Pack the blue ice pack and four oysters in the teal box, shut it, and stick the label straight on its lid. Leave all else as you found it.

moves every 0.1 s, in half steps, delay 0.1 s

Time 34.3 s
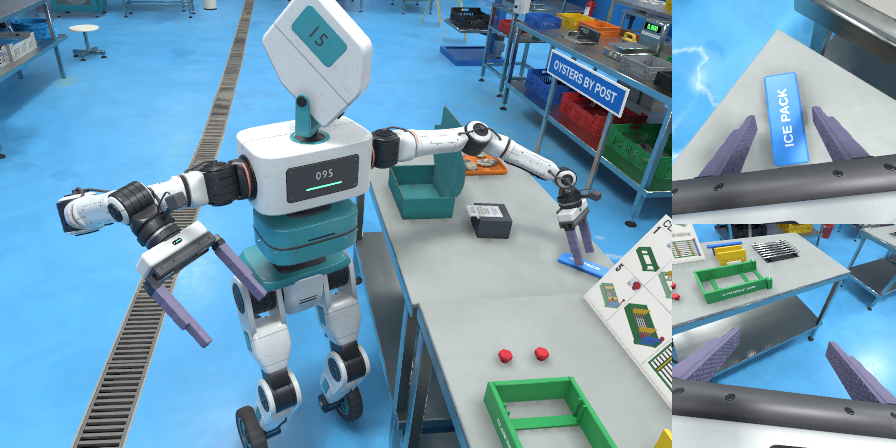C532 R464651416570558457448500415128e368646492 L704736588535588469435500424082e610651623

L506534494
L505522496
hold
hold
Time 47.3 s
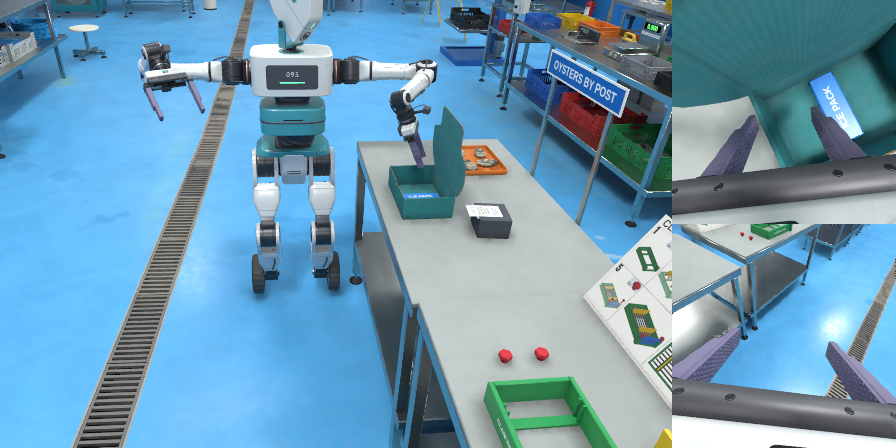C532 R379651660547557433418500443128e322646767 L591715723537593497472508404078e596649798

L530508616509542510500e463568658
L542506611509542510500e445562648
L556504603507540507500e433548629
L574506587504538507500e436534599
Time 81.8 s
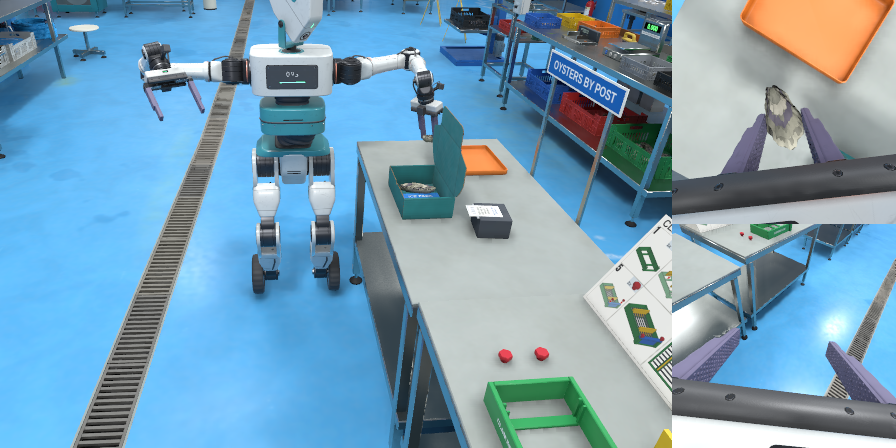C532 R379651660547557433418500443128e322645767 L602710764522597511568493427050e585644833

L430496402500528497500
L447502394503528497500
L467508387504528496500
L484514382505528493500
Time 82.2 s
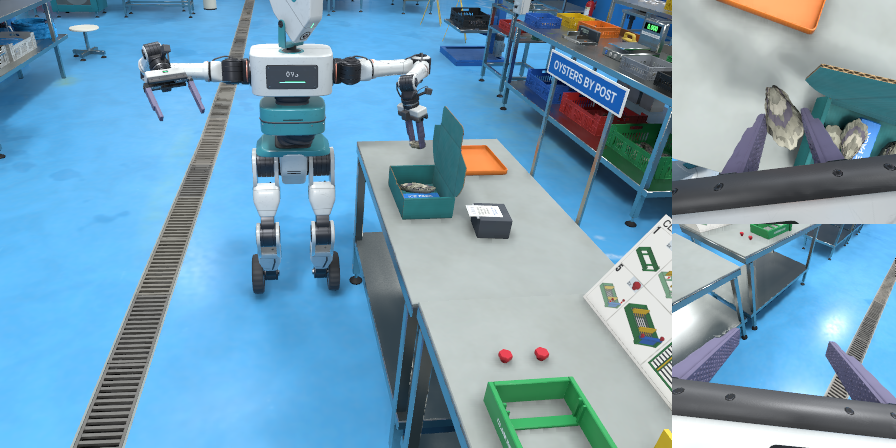C532 R379651660547558433418500443128e322645768 L588709742526596507551493414050e594646812

L497516381505528490500
L506516381506528489500
L513518383506526489500
L517518382508526488500
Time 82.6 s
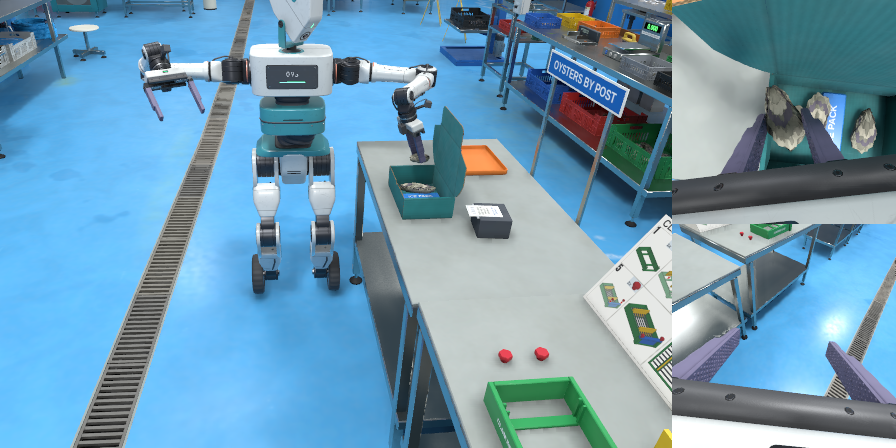C532 R379651660547558433418500443128e322645768 L588713716534594507532495405050e596650784

L521516383506526486500e468510394
L522514388506524486500e463504403
L518508407505518487500
L516504434503514489500
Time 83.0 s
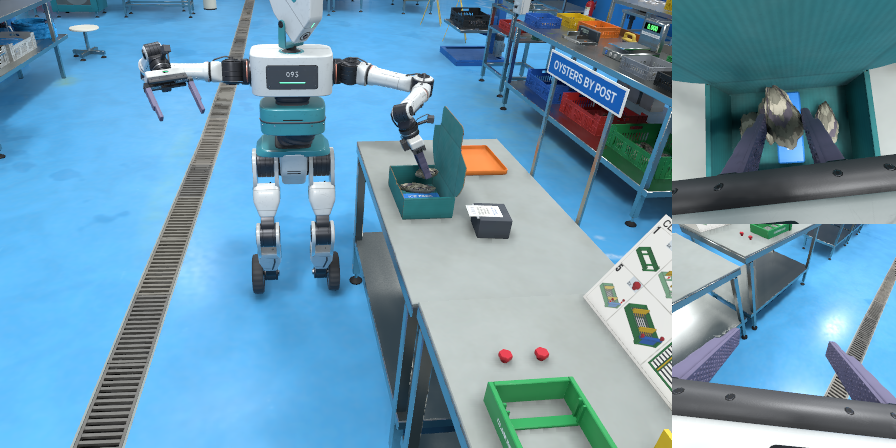C532 R379651660547558433418500443128e322646767 L592717690544590506514500401050e587653756

L510500464
L506500489
hold
hold
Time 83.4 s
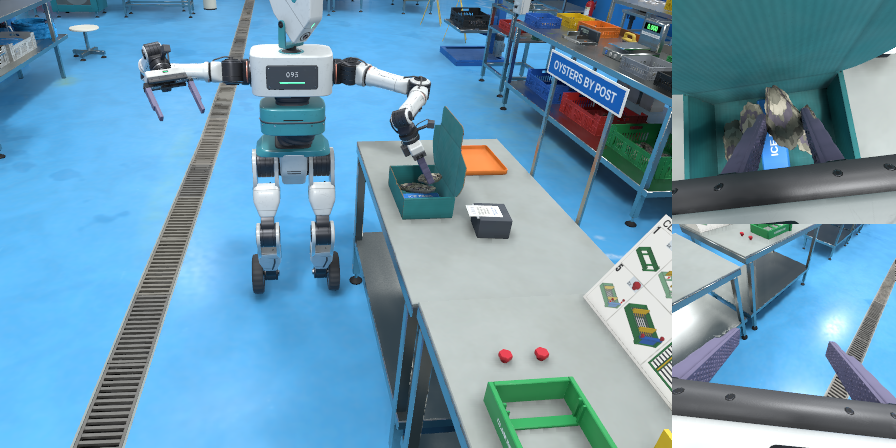C532 R379651660547558433418500443128e322646767 L593717685547588505510500401050e585653753

hold
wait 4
L501520501
L501542501
L500558500
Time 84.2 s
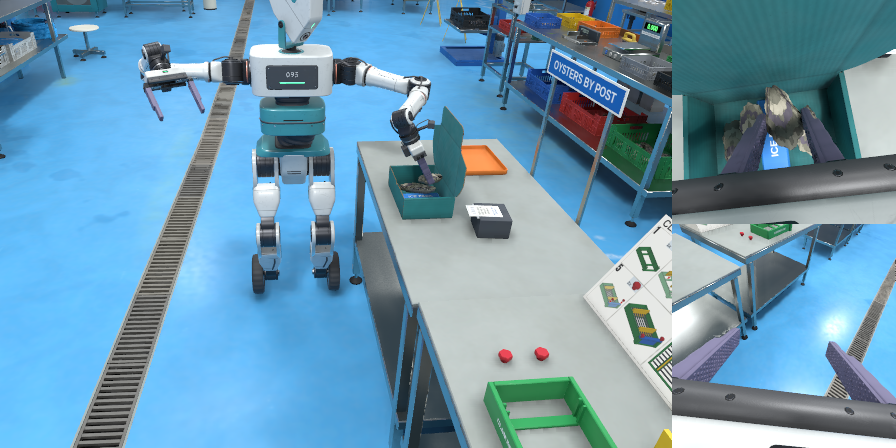C532 R379651660547558433418500443128e322646767 L593718685547588505510500401050e585654753

L499560499500502500500
L500548500
L500534500
L499528499
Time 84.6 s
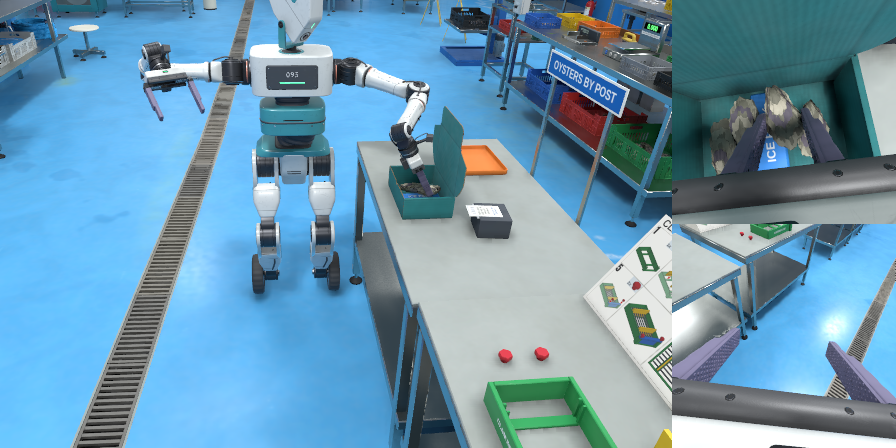C532 R379651660547558433418500443128e322646767 L593731685547588505510500400050e584659752

L500524500500500500513
hold
L500502500
hold
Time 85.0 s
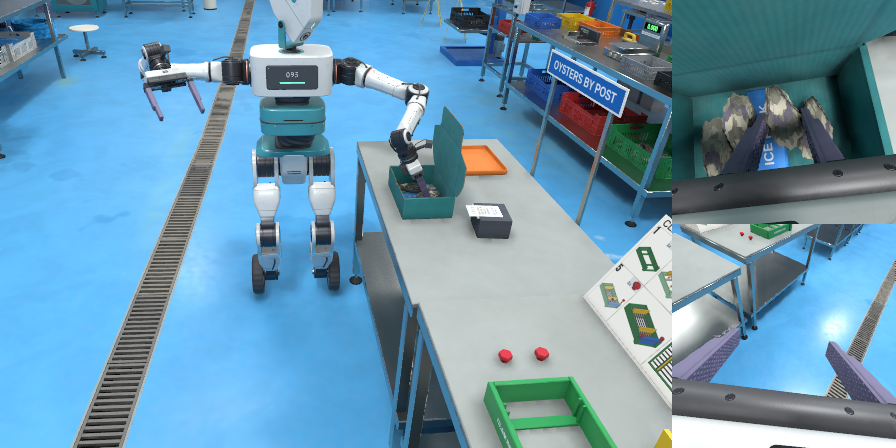C532 R379651660547558433418500443128e322646767 L593735685547588505510500400063e584660752

hold
hold
hold
hold
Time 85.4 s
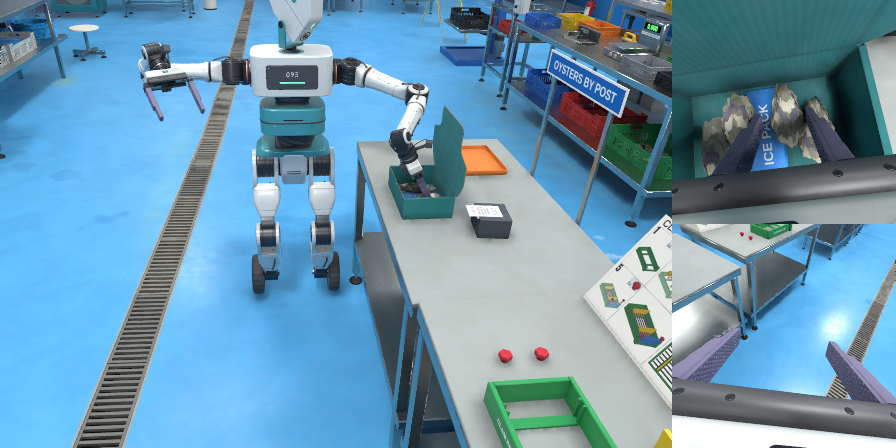C532 R379651660547558433418500443128e322646767 L593735685547588505510500400063e584660752

hold
hold
hold
hold
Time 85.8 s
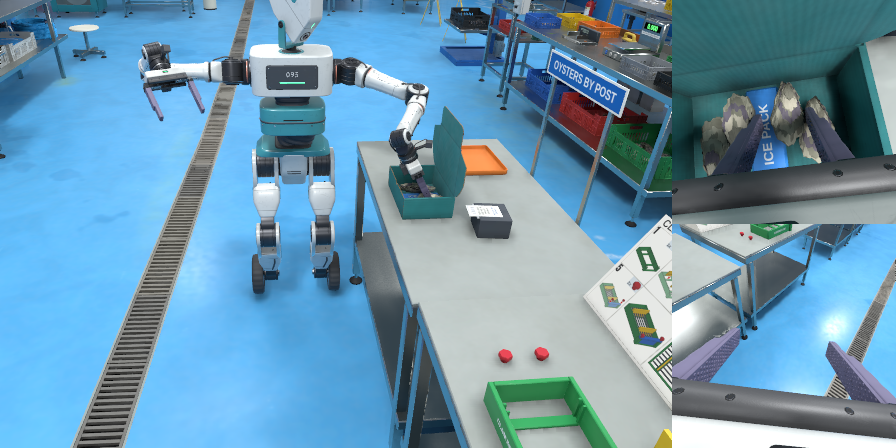C532 R379651660547558433418500443128e322646767 L593735685547588505510500400063e584660752

hold
hold
R500516500502492511460 L499474501
R499532501506482527460 L496442501500502500477
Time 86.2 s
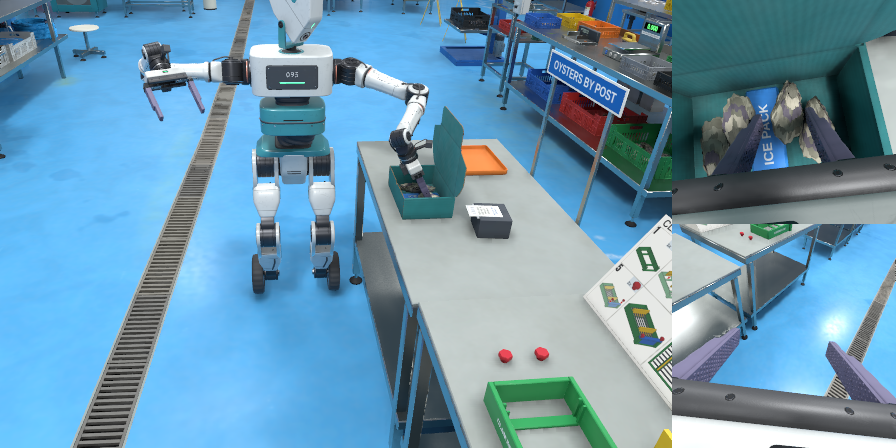C532 R379651660547558433418500443128e322646767 L593735685547588505510500400063e584660752

R497550500509474540460 L486416499504510504500
R496560501511466547500 L470404500510520508500
R494566503513460550500 L446416500516536512500
R496564504516456547500 L425438501520552517500e496472490
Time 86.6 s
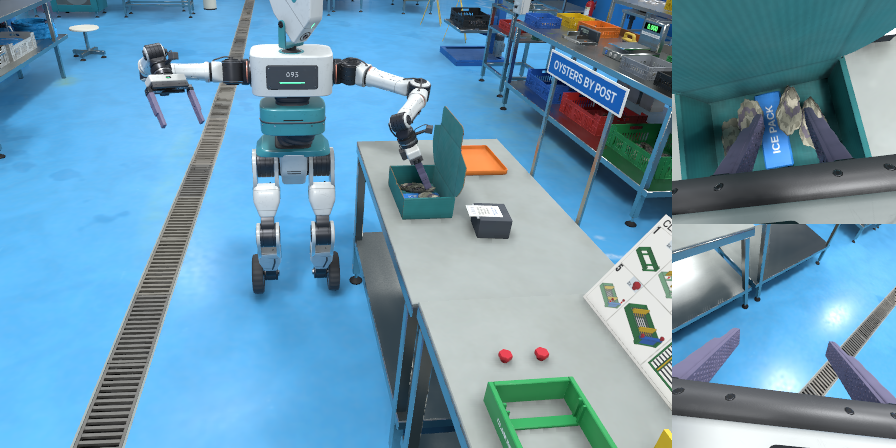C532 R379661660541573445433483428128e324643759 L590719685544590504501503400049e585654753

R496564504518454546500 L414458500522560521500e495474488
R494564505518454543500 L412468502522562521500
R494562505519452539460 L412474502518562519500
R495560507524450535460e537482439 L412476502515564519500
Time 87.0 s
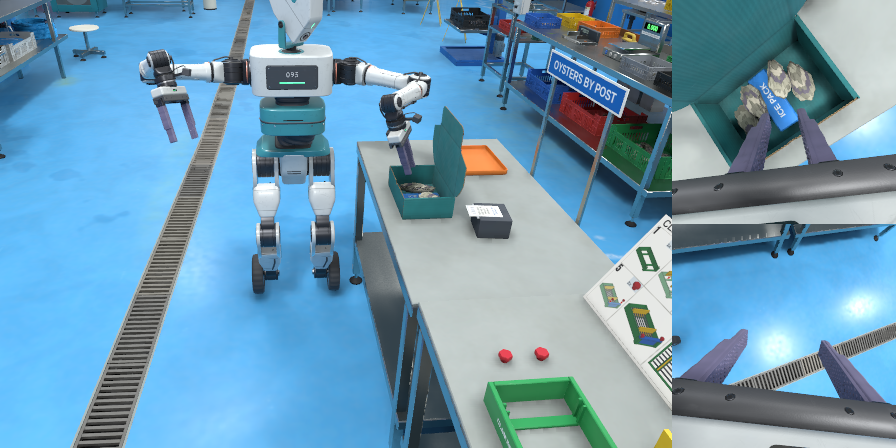C532 R378675661527591468470476408095e330641746 L572708685533595501458516410040e584649751

R495558507524448532460e540488440 L414478500513564518500
R495552507524450529460e541494444 L414478500512564519500
R495544507522460521460 L412474502509564519500
R496530504515474513475 L411472503508566517500
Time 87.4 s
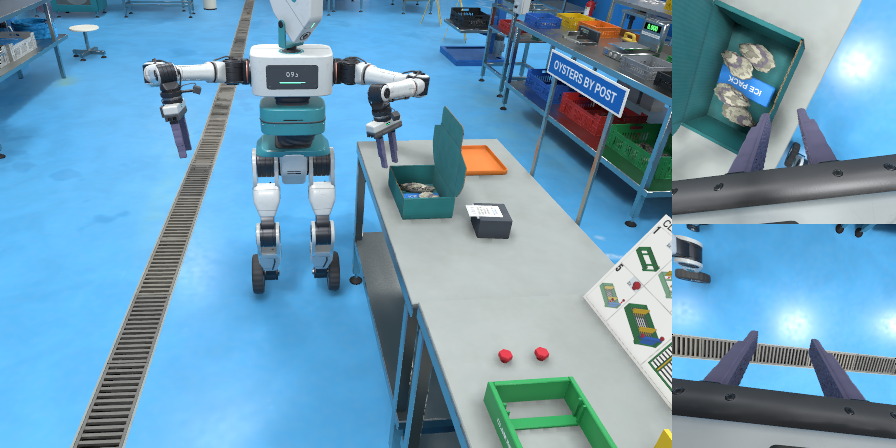C532 R377689663509599496516494401055e340639731 L550702686517598498416514448040e582647747

R497516503507486507500 L409470504506566516500
L412468504504566516500
R500500500500500500500 L412466504501566516500
L411464506499566514500
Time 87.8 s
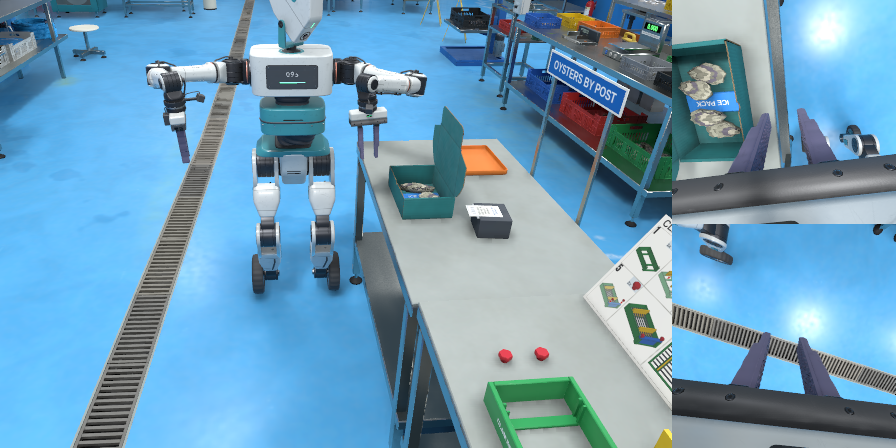C532 R376692663505600501525500403040e342639729 L531695687504600496400504496040e577645742

L411464506498566513500
L411464506497566514500
L411464506494566514500
L412466504491566514500
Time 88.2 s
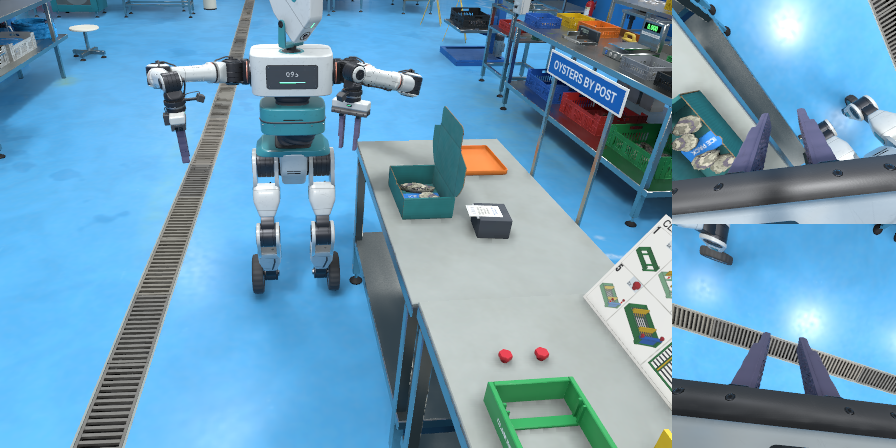C532 R376692663505600501525500403040e342639729 L513688688493600495408496540040e573644737

L412466504488566514500
L413466506488564514500
L415466507485564513500
L416468506484560512500
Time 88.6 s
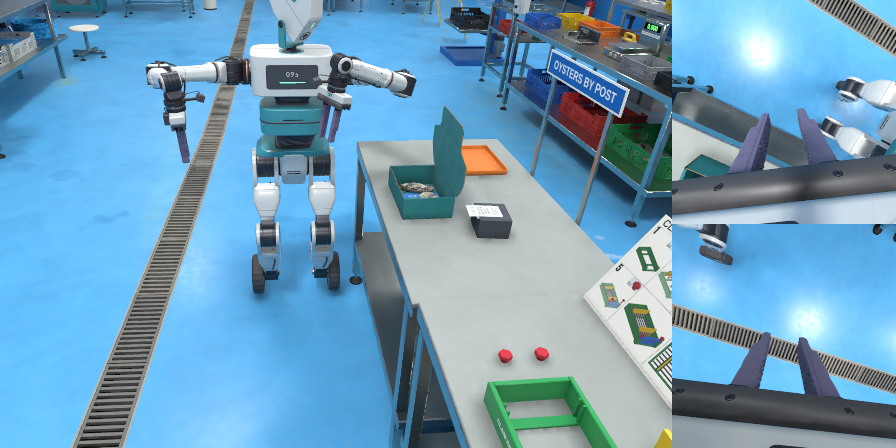C532 R376692663505600501525500403040e342639729 L494680689481598493439494579040e565643731

L432474505487548509500
L453480505490534507500
L477490502494518505500
hold
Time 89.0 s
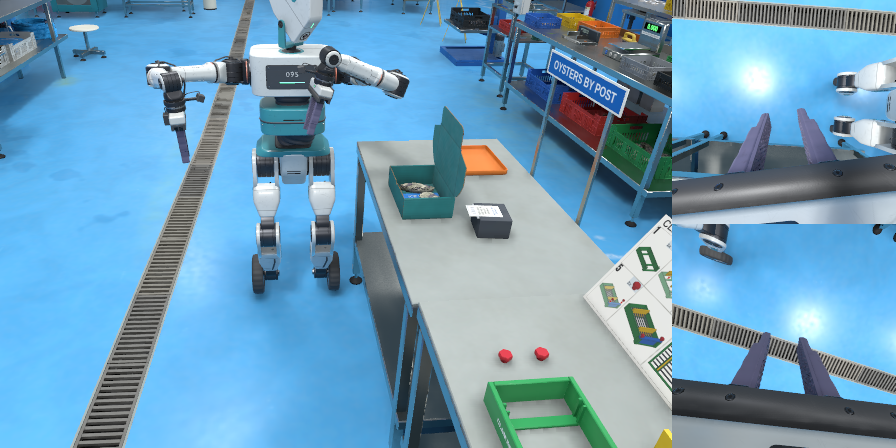C532 R376692663505600501525500403040e341639729 L479674690472596492473500596040e559642726

hold
L500500500
hold
B504500500
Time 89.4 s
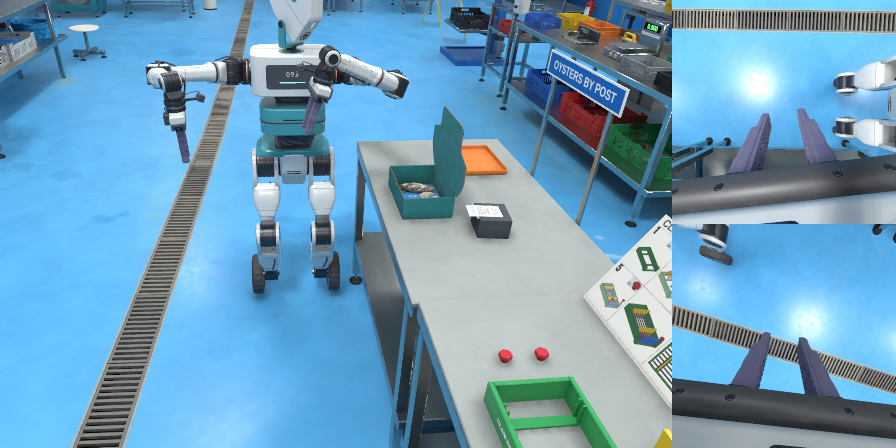C532 R376692663505600501525500403040e341639729 L478674690470595492475500597040e559642726

B513500500
B526500500
B538500500
B548500500
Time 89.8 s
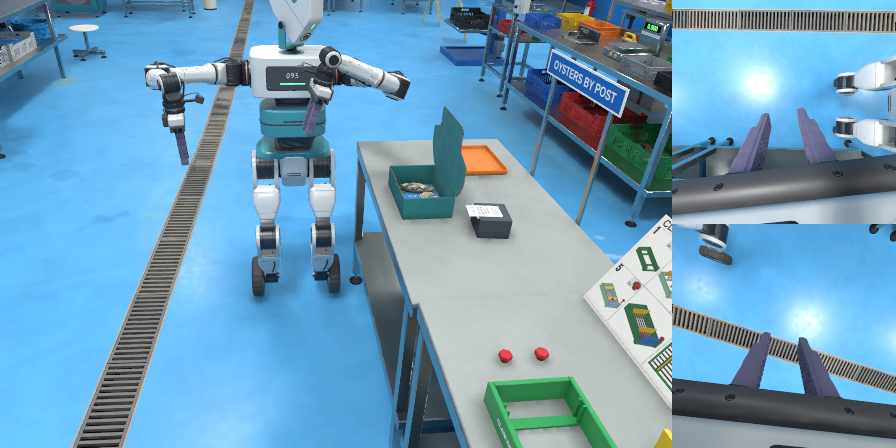C532 R377691656505600501525500403040e342639724 L479674683470595492475500597040e559642721

B556500500
B561500500
B563500501
B562500501
